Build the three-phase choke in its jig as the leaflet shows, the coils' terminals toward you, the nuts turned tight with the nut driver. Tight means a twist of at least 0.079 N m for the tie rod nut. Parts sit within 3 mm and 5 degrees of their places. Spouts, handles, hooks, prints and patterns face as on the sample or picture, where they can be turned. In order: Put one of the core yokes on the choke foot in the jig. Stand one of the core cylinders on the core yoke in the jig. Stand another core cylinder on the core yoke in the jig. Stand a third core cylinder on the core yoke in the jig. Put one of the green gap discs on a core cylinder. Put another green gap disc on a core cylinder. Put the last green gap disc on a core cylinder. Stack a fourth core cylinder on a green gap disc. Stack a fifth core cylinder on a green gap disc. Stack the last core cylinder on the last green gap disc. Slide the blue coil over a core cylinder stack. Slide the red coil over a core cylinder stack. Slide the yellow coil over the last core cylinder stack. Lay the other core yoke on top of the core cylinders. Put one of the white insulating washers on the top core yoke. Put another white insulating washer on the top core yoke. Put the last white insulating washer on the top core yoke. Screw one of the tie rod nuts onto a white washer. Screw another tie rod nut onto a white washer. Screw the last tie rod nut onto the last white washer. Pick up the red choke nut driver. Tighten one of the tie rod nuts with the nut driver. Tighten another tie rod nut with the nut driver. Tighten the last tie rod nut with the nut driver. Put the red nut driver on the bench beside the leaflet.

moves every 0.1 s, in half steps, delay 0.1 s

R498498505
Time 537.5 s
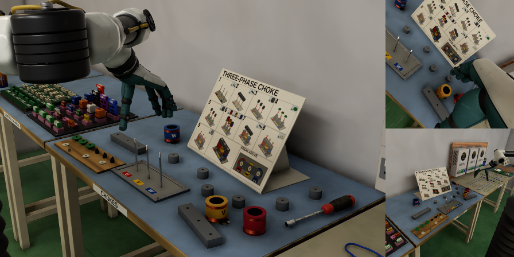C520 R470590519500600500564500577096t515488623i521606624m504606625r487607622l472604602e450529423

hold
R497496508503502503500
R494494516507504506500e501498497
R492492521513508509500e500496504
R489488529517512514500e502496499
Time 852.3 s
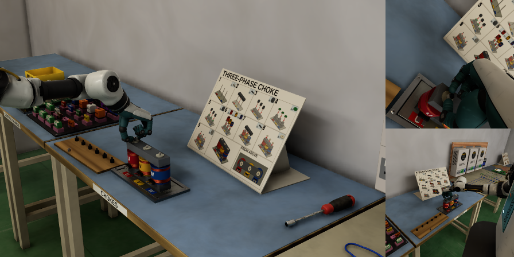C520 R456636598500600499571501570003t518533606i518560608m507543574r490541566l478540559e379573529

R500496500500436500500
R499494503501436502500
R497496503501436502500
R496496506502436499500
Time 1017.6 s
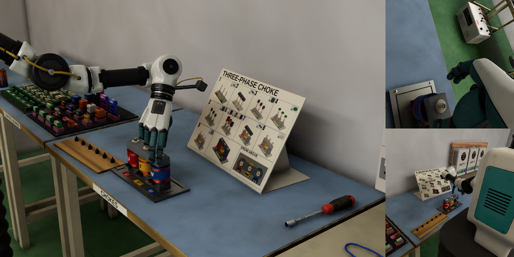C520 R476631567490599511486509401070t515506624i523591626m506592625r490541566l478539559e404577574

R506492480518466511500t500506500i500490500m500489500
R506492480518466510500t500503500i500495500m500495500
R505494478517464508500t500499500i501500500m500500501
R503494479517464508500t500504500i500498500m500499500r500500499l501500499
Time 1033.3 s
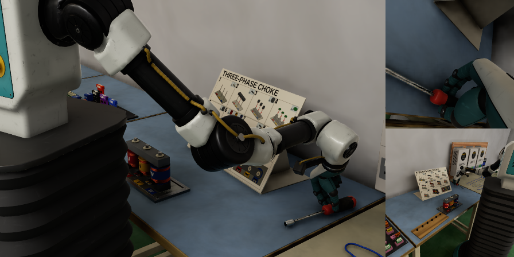C520 R585656537532594493473516595019t515528624i524560625m507564626r490541557l478541552e511590479

R457492502500534500500r499501499
R452496502500538500500
R452496502499538498500
R454496501500538500500
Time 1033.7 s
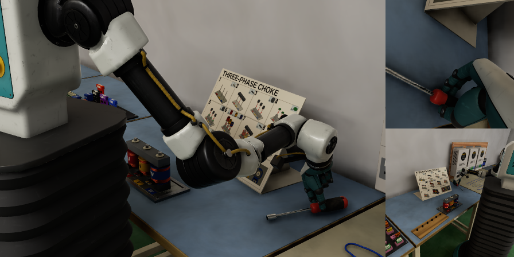C520 R575655537530594485499516599019t516528624i524560625m507564626r490543556l478542551e501597471

R455496503500538500500
R454498501500538500500
R454498501500538500500
R454496501500540500500
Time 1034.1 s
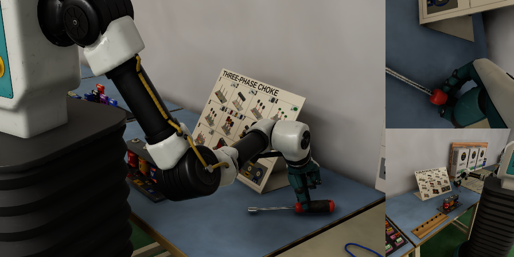C520 R566655537525594478525516595019t516528624i524560625m507564626r489543556l478542551e491602470

R455496503500540500500
R454496501500538500500
R457498502500536500500
R466502502498528501500
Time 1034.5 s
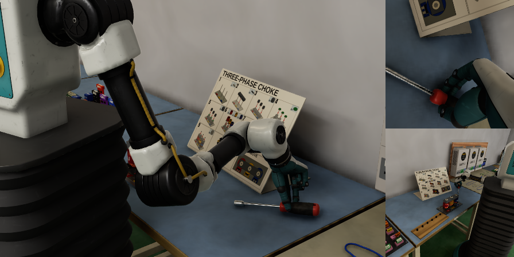C520 R557655537518594472551515585019t516528624i524560625m507564626r489543556l478542551e481606472

R477506502498520501500
hold
R496500500
hold
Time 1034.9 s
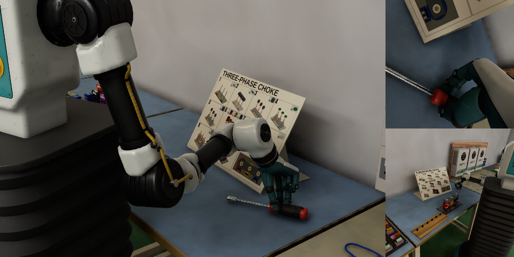C520 R553656537514594470561516578019t516528624i524560625m507564626r489543556l478542551e478607474

hold
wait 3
R501498502
hold
hold
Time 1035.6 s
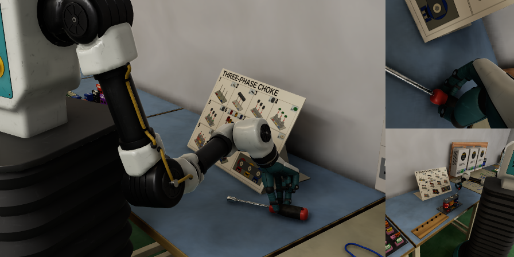C520 R553656537514594470561516578019t516528624i524560625m507564626r489543556l478542551e478607474

Rt504528490m498484492
hold
Rt502514496i499493498m499492497
Rt500501500i501500500m501500500
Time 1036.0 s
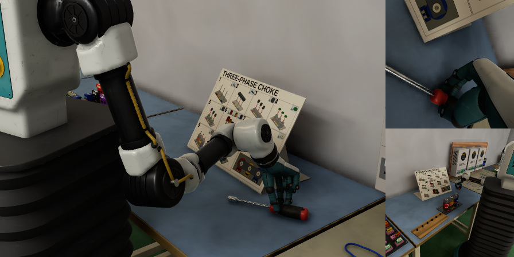C520 R553656537514594470560516578019t516528624i524560625m507564626r489543556l478542551e478607474

Rt500498500i500502500m501502500
Rt500496500i500504500m501505500
Rt500491499i501513499m500510499r500499502l500499501
Rt499490500i499514500m499510500r501497503l501497503
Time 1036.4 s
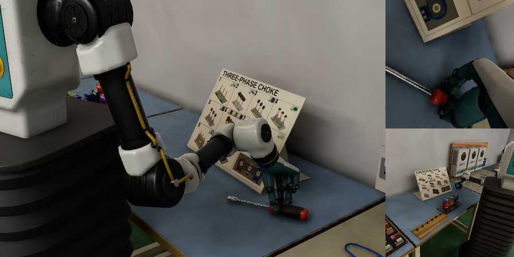C520 R553656537514594470560516578024t516525624i524563626m508566626r489543556l478542551e478607474

Rt499495500i499510500m499506500r500498506l500499504
Ri499503500r500499504l501499503
Rt500501500r500500503l501499506
Rr500500502
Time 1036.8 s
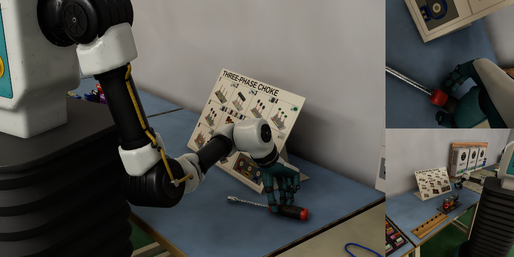C520 R553656537514594470561516578043t515517624i524575625m507575626r490540561l478540554e478607474

Rr500500502
Rr500500502
Rr500500502
Rr500500502
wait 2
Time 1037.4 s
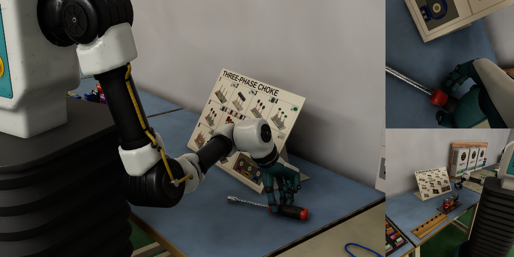C520 R553656537514594470560516578042t515518624i524575625m507575626r490540565l479539559e478607474

R498482501t500499500i500502500m500501500
R498466501
R499454498506498504500i500501500
R501452497512496512500
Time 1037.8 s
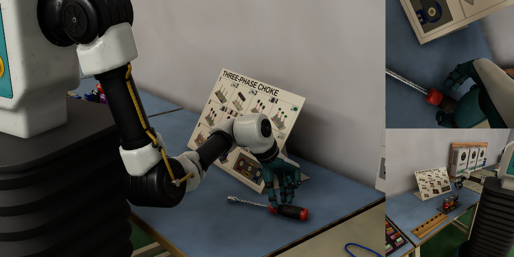C520 R553651537513595471560515579044t515517624i524577625m507576626r490540566l479539559e480606473

R506458495520494520500
R508470494524492524500
R508482494525492526500
R508488494524490529500
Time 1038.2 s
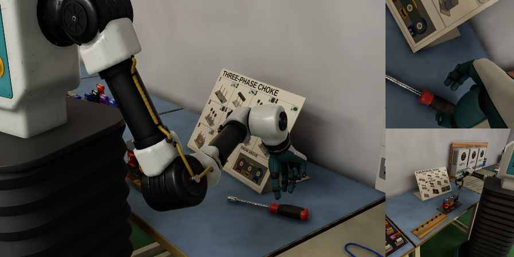C520 R554645536499599487554512584044t515517624i524577625m507576626r490540566l479539559e492600461

R508494494524490529500
R510498493524490529500
R510500493522490529500
R510502493523488531500
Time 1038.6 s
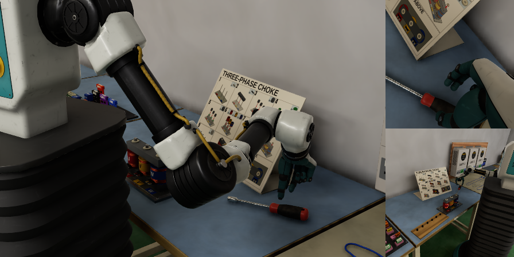C520 R556644535481598501546508588044t515517624i524577625m507576626r490540566l479539559e501593453

R511504495521488532500
R511506495520490530500
R509504496519490531500
R507504497519488531500
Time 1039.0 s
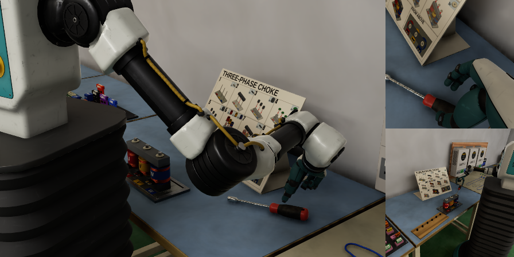C520 R557646534460591512537504593044t515517624i524577625m507576626r490540566l479539559e509586453

R506502499517488527500
R503502501513490525500
R500498500509494516500
hold
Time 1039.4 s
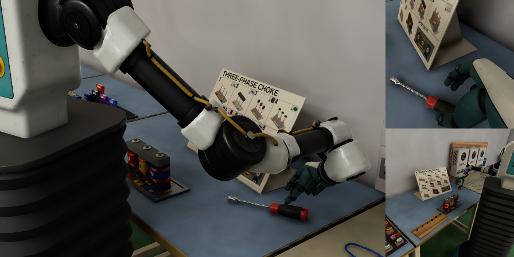C520 R558647534442579518530500596044t515517624i524577625m507576626r490540566l479539559e515584463

hold
hold
hold
hold
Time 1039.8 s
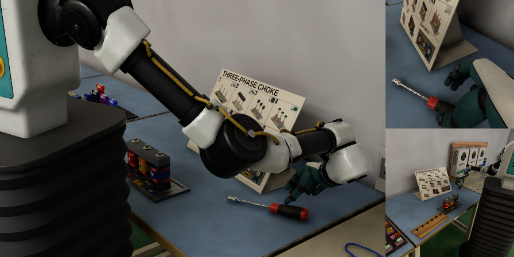C520 R558646534441579518529499596044t515517624i524577625m507576626r490540566l479539559e515584465

hold
R496496500
hold
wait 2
R496508495498504501500
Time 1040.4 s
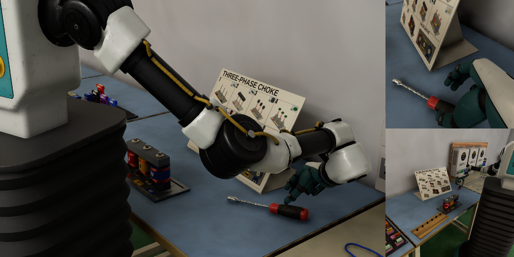C520 R558646534441579518529499596044t515517624i524577625m507576626r490540566l479539559e515584464

R492520493498508501500
R493528494
R495528498500504500500
R498526501
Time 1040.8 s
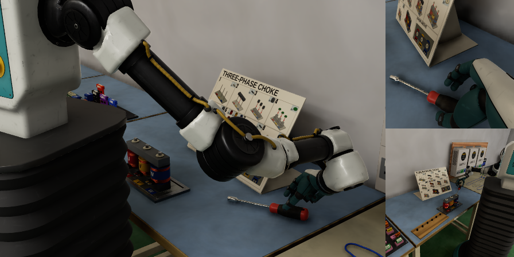C520 R558651533441579520533500595044t515517624i524577625m507576626r490540566l479539559e514585464

R498524501
R498516501
R496510502
R496504500
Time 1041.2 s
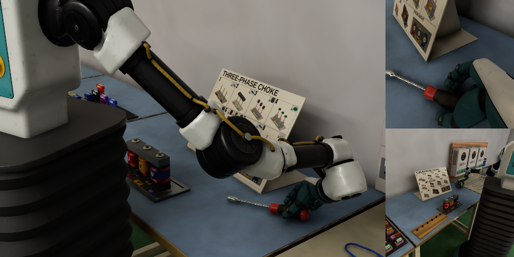C520 R558656533442579520533500594044t515517624i524577625m507576626r490540566l479539559e514586468

hold
hold
Rt500505500i500495500m499495500
hold
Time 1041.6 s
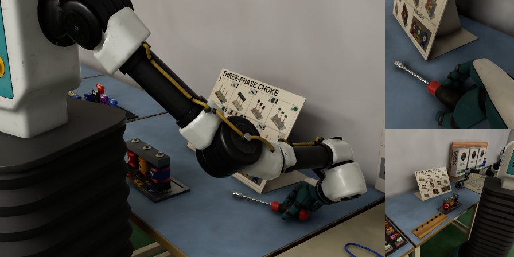C520 R558657533442579520533500594044t515517624i524577625m507577626r490540566l479539559e514586469

Rt500505500i500495500m500494500
Rt500504500i500501500m500494500
Rt500504500m500494500
Rt500504500m500499500
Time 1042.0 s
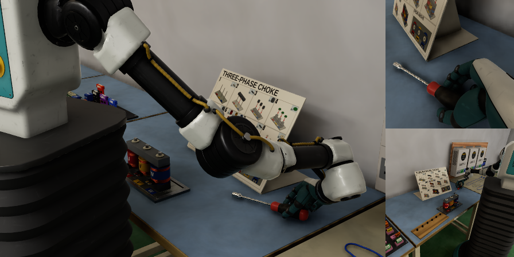C520 R558657533442579521533500594034t515524624i524574625m507571626r490540566l479539559e514586469

Rt500504500
Rt500504500
Rt500504500
Rt500504500
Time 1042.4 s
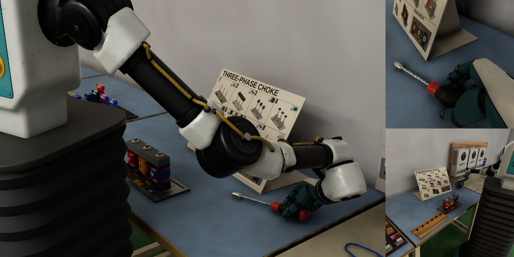C520 R558657533442579520533500594030t515528624i524575625m507571626r490540566l479539559e514586469

Rt499500500i500499500m500498499
Rt500509497i499494499m499493498r500500499l500501499
Rt501520493i499489498m499488496r500500497l500500498
Rt503527490i499486497m499485495l501500497
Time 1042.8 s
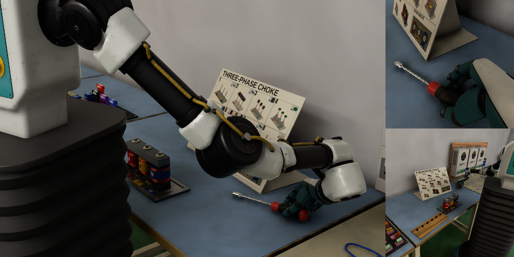C520 R558657533442579520533500594027t516530624i524573625m506570625r490540565l479539559e514586469

Rt502525490r500500497l501500497
Rm499484494r500500497
Rt502524491i498487497r500500497l500500498
Rr500500497l500500498
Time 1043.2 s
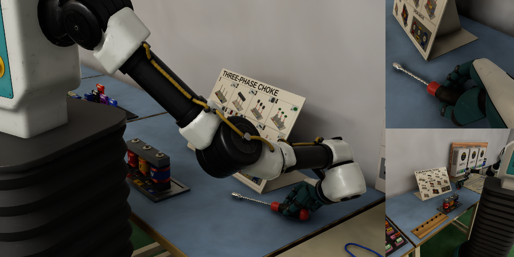C520 R557657533442579521533500594024t516532623i524572625m506570625r490540561l479539556e514587469

Rl500501498
Rr500501497l500501498
hold
R497496499
R498486501r500501499l500501499
R498474501
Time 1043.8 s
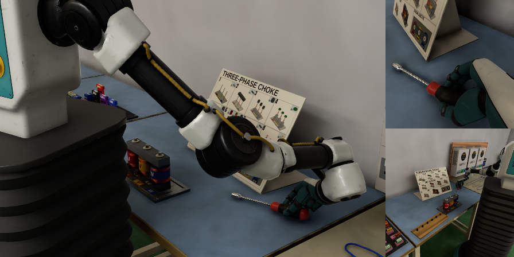C520 R557657533442579521533500594024t515532624i524572625m506570625r490541557l479540552e514586469

R498460501t501517494i499491498m500488496l500501499
R497454499t501516495r499501499l500501499
R498456501t501519494i499490498m500487496
R496466502t501522492i499489497m500486495r500502499
